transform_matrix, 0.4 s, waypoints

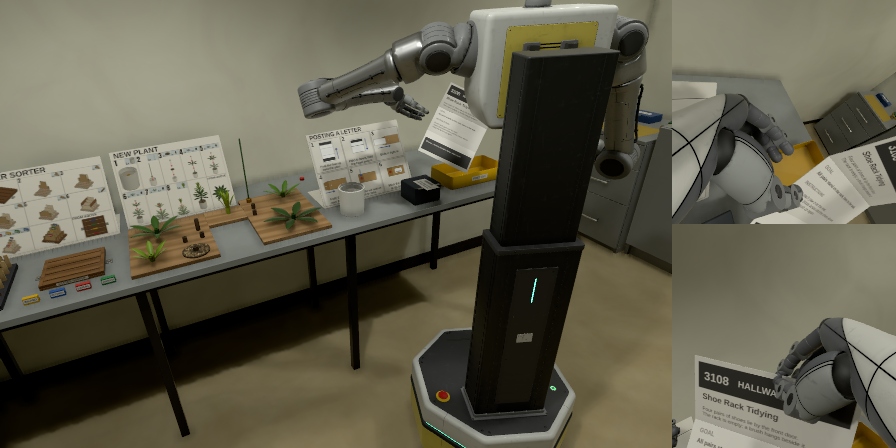R 543 -50 1132, 50 72 -48, 86 -41 30, 0, tips 20 57 127, 24 67 135, 4 63 131, -12 73 131. L 569 154 1095, -13 -88 -45, -95 -2 31, 35, tips 14 -25 134, 25 -76 135, 6 -76 135, -11 -77 131. Base. Camera -1135 553 1530, 88 -2 -47, -5 -100 -5
right matrix: -0.020 0.863 0.505 0.543 0.562 -0.408 0.720 -0.050 0.827 0.298 -0.477 1.132; gripper: 0.000; thumb: 0.020 0.057 0.127; index: 0.024 0.067 0.135; middle: 0.004 0.063 0.131; ring: -0.012 0.073 0.131
left matrix: 0.286 -0.950 -0.126 0.569 -0.466 -0.024 -0.884 0.154 0.837 0.312 -0.450 1.095; gripper: 0.035; thumb: 0.014 -0.025 0.134; index: 0.025 -0.076 0.135; middle: 0.006 -0.076 0.135; ring: -0.011 -0.077 0.131
base: 0.000 0.000 0.000

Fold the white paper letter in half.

right matrix: -0.065 0.872 0.485 0.537 0.568 -0.367 0.737 -0.038 0.820 0.324 -0.471 1.128; thumb: 0.025 0.081 0.110; index: 0.022 0.046 0.126; middle: 0.005 0.048 0.122; ring: -0.011 0.073 0.131
left matrix: 0.281 -0.952 -0.118 0.568 -0.464 -0.028 -0.885 0.153 0.840 0.304 -0.450 1.095; gripper: 0.034; thumb: 0.015 -0.025 0.134; index: 0.025 -0.076 0.136; middle: 0.006 -0.077 0.135
base: 0.000 0.000 -0.001
